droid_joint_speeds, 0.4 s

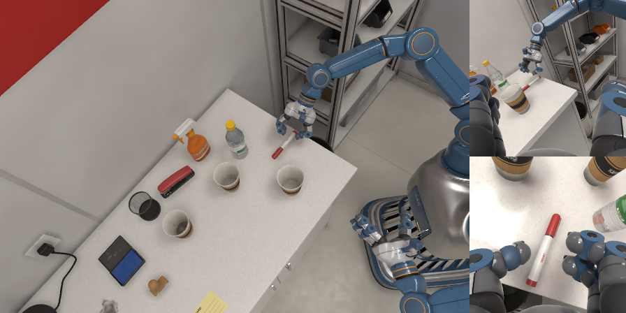R joints 48 40 54 79 -19 46 14, 623 -260 992, 50 50 -71, 85 -42 31, 34, tips 0 -29 108, 15 27 110, -15 27 109. L joints -2 14 -20 109 69 88 -55, 432 117 1129, 11 -99 -7, -94 -8 -32, 115, tips 0 72 116, 15 -71 117, -15 -71 117. Torso joints 70. Camera 685 332 2076, 12 -44 -89, -98 8 -17

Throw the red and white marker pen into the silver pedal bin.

[-0.15, 0.20, -0.14, -0.10, -0.09, -0.12, 0.00, 0.71, 0.000, 0.000, 0.000, 0.000, 0.000, 0.000, 0.000, 0.000, 0.000, 0.00, 0.00, 0.00, 0.00, 0.00, 0.00, 0.00, 0.00, 0.000, 0.000, 0.000, 0.000, 0.000, 0.000, 0.000, 0.000, 0.000, 0.000]
